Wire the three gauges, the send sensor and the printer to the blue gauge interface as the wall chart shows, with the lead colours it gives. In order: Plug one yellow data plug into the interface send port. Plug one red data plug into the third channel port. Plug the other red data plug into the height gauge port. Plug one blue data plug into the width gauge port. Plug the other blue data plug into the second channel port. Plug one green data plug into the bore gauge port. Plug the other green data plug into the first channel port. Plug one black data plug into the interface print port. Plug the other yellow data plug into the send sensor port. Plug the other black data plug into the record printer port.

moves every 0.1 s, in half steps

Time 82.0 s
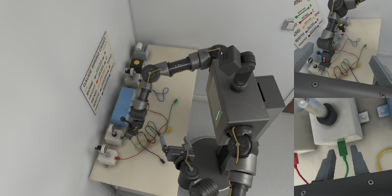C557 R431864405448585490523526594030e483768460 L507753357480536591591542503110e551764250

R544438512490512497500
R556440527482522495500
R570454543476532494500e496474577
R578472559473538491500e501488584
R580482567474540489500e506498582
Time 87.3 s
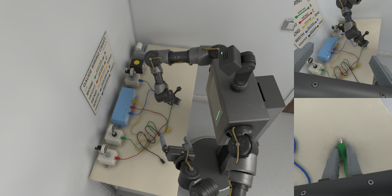C557 R521877479526589537581500442015e487774495 L507753358480536591591542503110e551764250

R498432499493490505500
R495428497485480510500
R481430488478468516500
R464440479474458520500
R448454470474454525500
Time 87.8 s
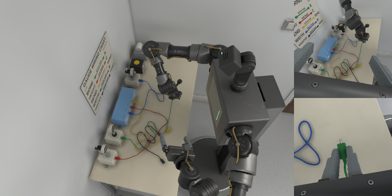C557 R517860477510596528591502459015e486760501 L507753358480536591590542503110e551764250

R439462466475452525500
R435468461479450527500e503468515
R431472459483448527500
R428478456488446527500
R425482454493446526500
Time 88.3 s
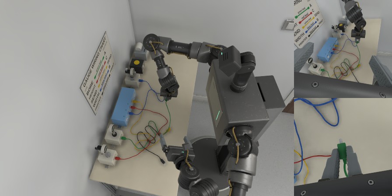C557 R501853467481598510598520499015e487753505 L507753358480536591591542503110e551764250

R422488455499446524500
R422492455502448522500
R424498456506450519500
R426500457510452516500e498504490
R427504457514454516500
